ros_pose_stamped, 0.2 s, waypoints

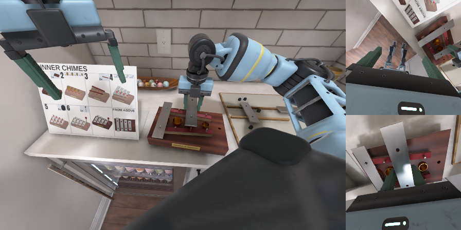R 433 -289 132, 0 0 -100, -63 -77 0, 41. L 433 -5 318, 0 0 -100, 0 -100 0, 110. Base. Camera 167 -41 438, 61 -36 -71, -51 -86 0
right_pose: {position: {x: 0.4333, y: -0.2894, z: 0.1316}, orientation: {x: 0.942, y: -0.337, z: 0.000, w: 0.001}}
right_gripper: {position: 0.0414}
left_pose: {position: {x: 0.4327, y: -0.0054, z: 0.3184}, orientation: {x: 1.000, y: 0.001, z: 0.000, w: 0.000}}
left_gripper: {position: 0.1100}
base: {forward: 0.0000, left: 0.0000, turn_left: 0.000}

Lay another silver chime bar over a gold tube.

right_pose: {position: {x: 0.4417, y: -0.2492, z: 0.1308}, orientation: {x: 0.939, y: -0.343, z: 0.001, w: 0.002}}
right_gripper: {position: 0.0325}
left_pose: {position: {x: 0.4324, y: -0.0055, z: 0.3184}, orientation: {x: 1.000, y: 0.001, z: 0.000, w: 0.001}}
